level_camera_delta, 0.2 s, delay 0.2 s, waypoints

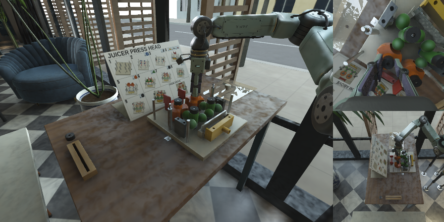R 120 309 636, 0 100 0, -19 0 -98, 29. Base. Camera 422, -1 54 84, 100 1 0

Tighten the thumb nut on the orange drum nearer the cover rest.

R500499501500601499491 B501500500
